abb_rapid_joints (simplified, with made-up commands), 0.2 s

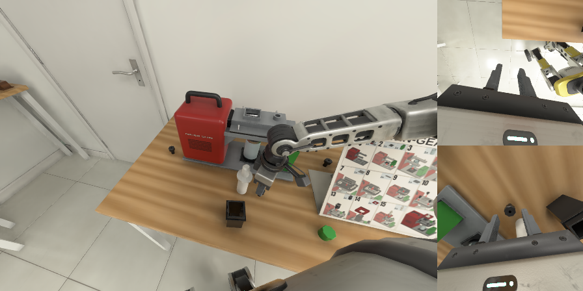R joints 89 63 -115 128 -106 70 -150, 318 -236 66, -1 0 -100, -62 78 0, 48. L joints 132 63 -108 107 -66 104 4, 380 300 356, 0 0 -100, -64 -76 0, 34. Torso joints 435. Base. Head -16 45. Camera 118 -22 511, 68 -20 -71, -28 -96 0
T_ROB_R: MoveAbsJ [89.4,62.7,-115.4,127.9,-106.5,70.1,-150.5], v10, fine, tool0;
T_ROB_R: g_MoveTo 47.7;
T_ROB_L: MoveAbsJ [132.3,62.8,-107.7,106.6,-66.2,104.2,3.6], v10, fine, tool0;
T_ROB_L: g_MoveTo 34.0;
Set_torso [435.2];
Set_base [0.0,0.0,0.0];
Set_head [-16.0,45.1];

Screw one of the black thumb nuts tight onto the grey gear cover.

T_ROB_R: MoveAbsJ [86.6,61.7,-117.2,126.2,-110.2,66.8,-149.2], v150, fine, tool0;
T_ROB_L: MoveAbsJ [132.2,62.9,-107.8,106.7,-66.4,104.0,3.6], v10, fine, tool0;
Set_torso [436.3];
